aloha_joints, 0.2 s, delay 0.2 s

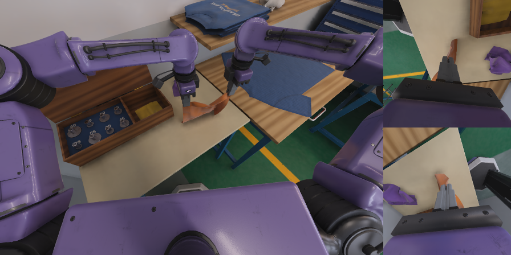R joints 131 45 55 102 -34 -97 -29, 501 -210 210, 1 0 -100, -97 -25 -1, 2. L joints 119 14 74 91 -32 -98 21, 459 -18 210, 0 0 -100, 99 17 0, 2. Torso joints 698. Base. Head -6 60. Camera 116 -7 607, 49 -5 -87, -10 -100 0
[2.072, 0.245, 1.284, 1.595, -0.566, -1.707, 0.362, 0.03, 2.279, 0.780, 0.966, 1.776, -0.597, -1.697, -0.498, 0.02, 0.698, 0.000, 0.000, 0.000, -0.098, 1.050]

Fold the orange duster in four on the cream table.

[2.126, 0.304, 1.347, 1.597, -0.461, -1.854, 0.265, 0.00, 2.462, 0.780, 0.926, 1.862, -0.435, -1.771, -0.217, 0.00, 0.699, 0.000, 0.000, 0.000, -0.099, 1.050]
